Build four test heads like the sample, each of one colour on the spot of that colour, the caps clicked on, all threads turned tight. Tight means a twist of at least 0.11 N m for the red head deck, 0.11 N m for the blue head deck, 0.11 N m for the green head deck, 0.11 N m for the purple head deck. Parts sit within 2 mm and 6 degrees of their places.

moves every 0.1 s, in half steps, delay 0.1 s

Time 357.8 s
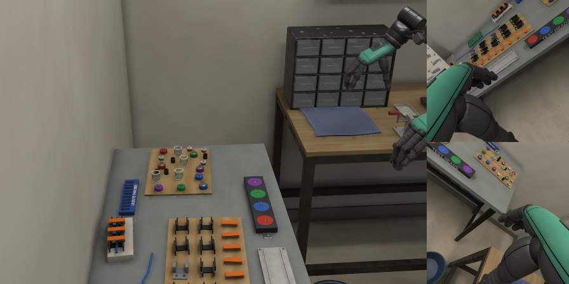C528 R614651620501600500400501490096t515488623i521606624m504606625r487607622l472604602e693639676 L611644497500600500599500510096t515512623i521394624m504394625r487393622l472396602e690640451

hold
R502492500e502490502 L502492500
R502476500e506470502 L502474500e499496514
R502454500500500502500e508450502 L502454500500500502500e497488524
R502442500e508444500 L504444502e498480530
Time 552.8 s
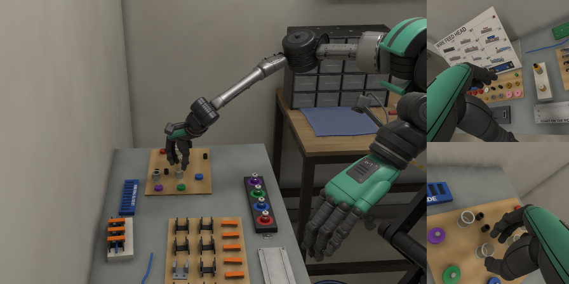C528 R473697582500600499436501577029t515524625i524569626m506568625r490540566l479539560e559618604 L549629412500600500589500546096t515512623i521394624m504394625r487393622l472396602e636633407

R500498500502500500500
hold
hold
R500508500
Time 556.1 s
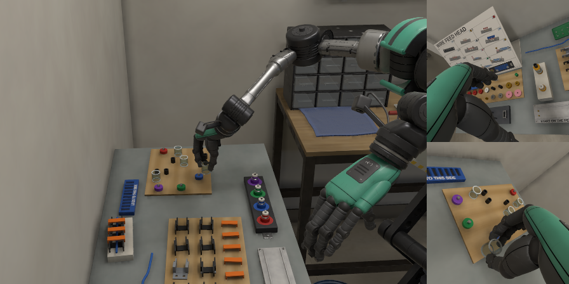C528 R496686561499600500436499577017t515529624i524563626m506561625r490541557l479541552e561615608 L549629412500600500589500546096t515512623i521394624m504394625r487393622l472396602e636633407

R584502420r499502499l500501499
R584502420
R586504420
R586506420
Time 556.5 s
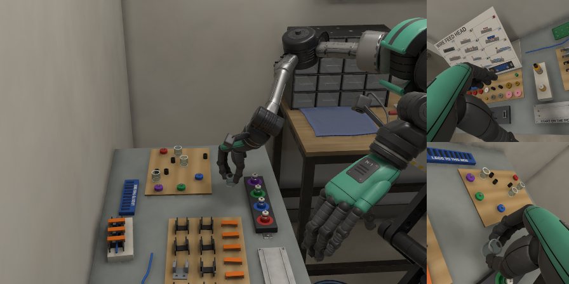C528 R512686545500600501436499577017t515529624i524563626m506561625r490542556l478542551e558616602 L549629412500600500589500546096t515512623i521394624m504394625r487393622l472396602e636633407

R578510426
R565512437
R548516454
R531518470
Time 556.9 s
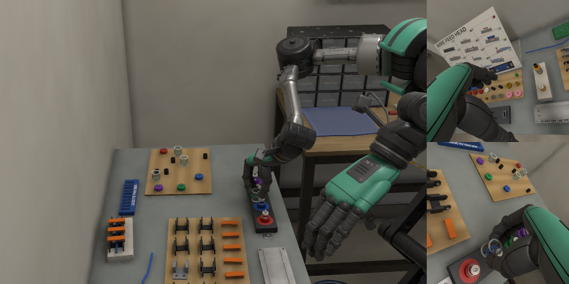C528 R528687530500600501436499577017t515529624i524563626m506561625r490542556l478542551e553620592 L549629412500600500589500546096t515512623i521394624m504394625r487393622l472396602e636633407

R517514487
R506506496498500500500
hold
hold
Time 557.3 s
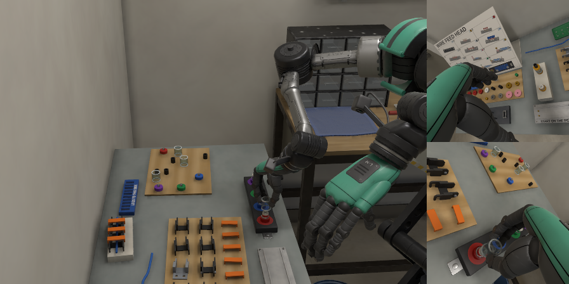C528 R532690526500600500436500577017t515529624i524563626m506561625r490542556l478542551e552622588 L549629412500600500589500546096t515512623i521394624m504394625r487393622l472396602e636633407

hold
R500502500500500504500
R500508500502500506500
R502516500502500506500
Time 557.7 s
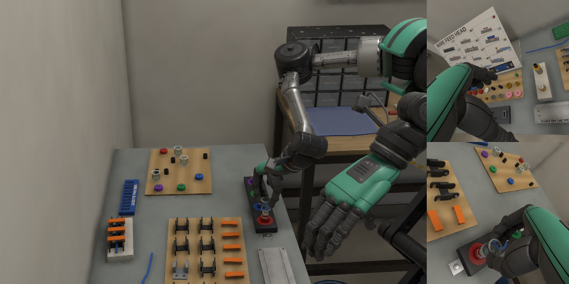C528 R532690526498600500436499577017t515529624i524563626m506561625r490542556l478542551e552622588 L549629412500600500589500546096t515512623i521394624m504394625r487393622l472396602e636633407

R500522500
R500522502
R500520502
R500516500
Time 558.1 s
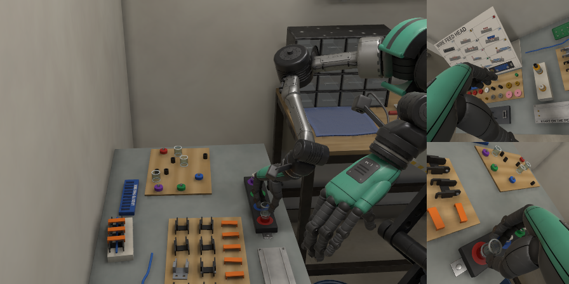C528 R532695526496600501436497577017t515529624i524563626m506561625r490542556l478542551e552624587 L549629412500600500589500546096t515512623i521394624m504394625r487393622l472396602e636633407

R500512500
R500506500
hold
hold
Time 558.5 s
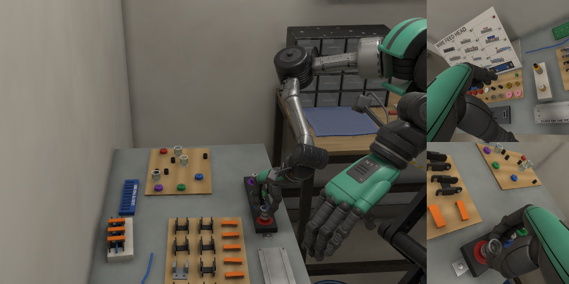C528 R532697526496600501436497577017t515529624i524563626m506561625r490542556l478542551e552625587 L549629412500600500589500546096t515512623i521394624m504394625r487393622l472396602e636633407

hold
Rt500506499i500496499m500498499
R500498500500502500500t499500500i500499500m500499500
Rt500499500i500501500m500501500
Rt500499500i499502500m500502500
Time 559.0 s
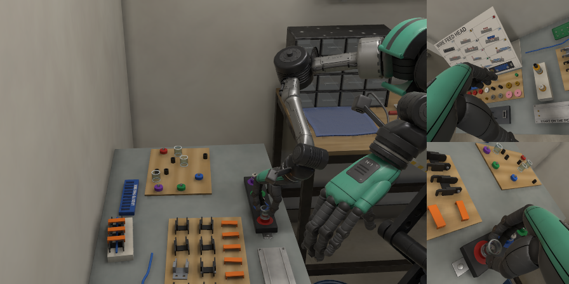C528 R532697526496600501437497577019t514528625i524563626m506561625r490542556l478542551e552625587 L549629412500600500589500546096t515512623i521394624m504394625r487393622l472396602e636633407

R502496500t501499500i499503500m500503500
R502490500t501498500i500503500m500503500
R500476500t500496500i500505500m500505500r500500503l500498503
R496464504500498500500t500498500i500504499m500505500r500499504
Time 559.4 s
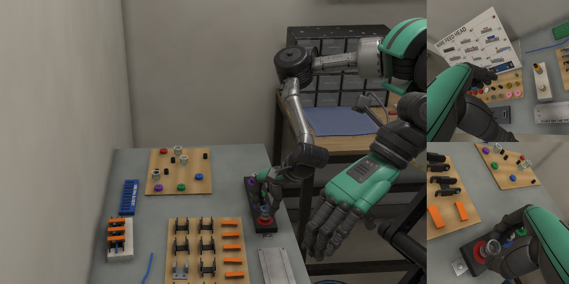C528 R532695526496600501437497577025t515526625i524567626m506565625r490542556l478542551e552624587 L549629412500600500589500546096t515512623i521394624m504394625r487393622l472396602e636633407

R481462525500500500500i500502499r500498507l501498506
R463466552500502500500l500500504
R446478575500504498500t500501500r500500503l500500502
R436486585500506498500r500500502l500500502
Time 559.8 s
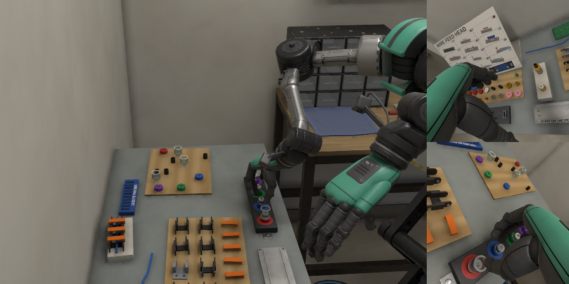C528 R527689533497600501437497578030t515524625i523569625m506569625r490540563l478540557e553621592 L549629412500600500589500546096t515512623i521394624m504394625r487393622l472396602e636633407

R432492590500506498500i500499500r500500502
R432494590500506500500
R432496590500506500500r500500502l501500501
R432498590500506500500
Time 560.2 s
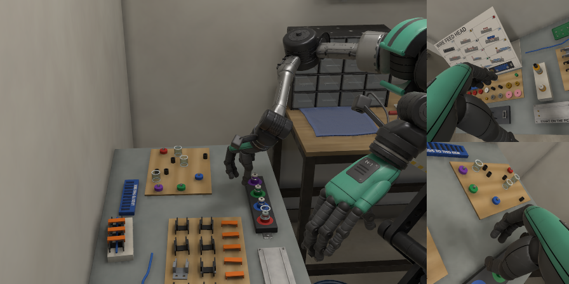C528 R514687550498600501440498580029t515525625i523569625m506569625r490540565l478540558e559617605 L549629412500600500589500546096t515512623i521394624m504394625r487393622l472396602e636633407

R433500592500506500500e526484537
R433500592500506500500l500499501
R432500590500506500500
R432500590500506500500
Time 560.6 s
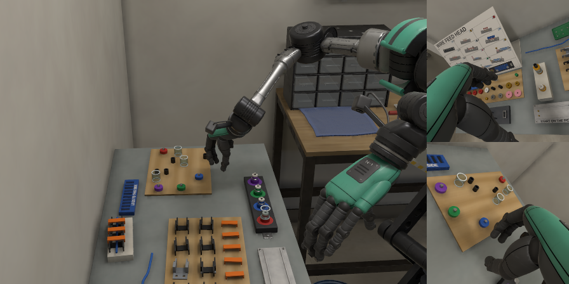C528 R500687569499600500444499583029t515525625i523568625m506569625r490540566l479539559e564614612 L549629412500600500589500546096t515512623i521394624m504394625r487393622l472396602e636633407

R432502590500506500500
R432506590500506500500
R432512590500506500500
R436518585500506500500
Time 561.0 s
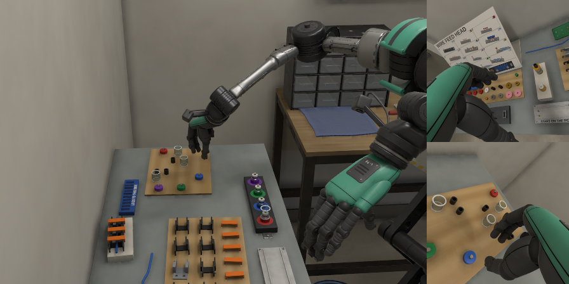C528 R487688587500600500447500585029t515525625i523568625m506569625r490540566l478539560e566614614 L549629412500600500589500546096t515512623i521394624m504394625r487393622l472396602e636633407

R446528571
R459534552500504500500
R476534531
R489528513
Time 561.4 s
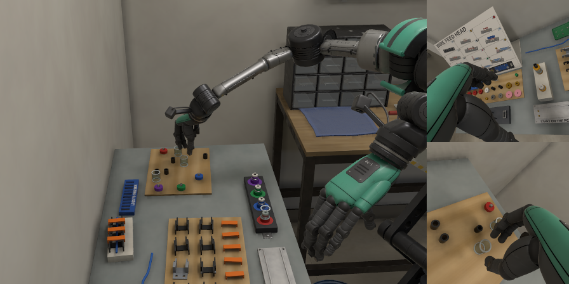C528 R477694600501600500450501586029t515525625i523568625m506569625r490540566l478539560e564616611 L549629413500600500589500546096t515512623i521394624m504394625r487393622l472396602e636633407

R496516504
R500506500
hold
hold
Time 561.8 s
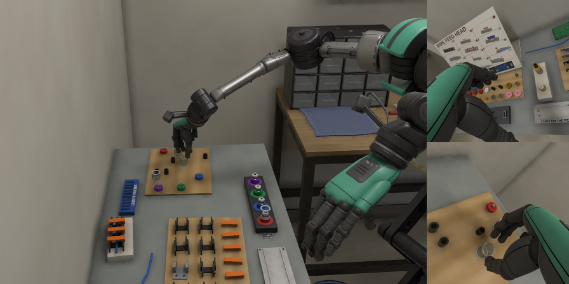C528 R476697601500600500450500586029t515525625i523568625m506569625r490540566l478539560e563618610 L549629412500600500589500546096t515512623i521394624m504394625r487393622l472396602e636633407

hold
R502508500
R502518500
R500524500
R500522500
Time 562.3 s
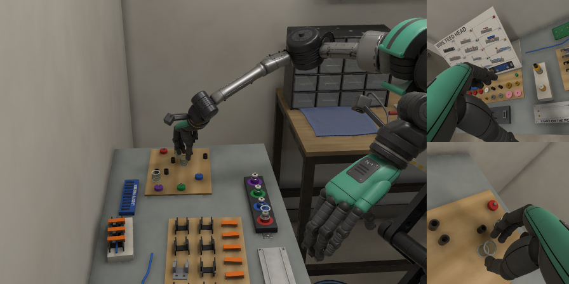C528 R476699601500600500450500586029t515525625i523568625m506569625r490540566l478539560e563618609 L549629412500600500589500546096t515512623i521394624m504394625r487393622l472396602e636633407

R500516500
R500512500
hold
hold
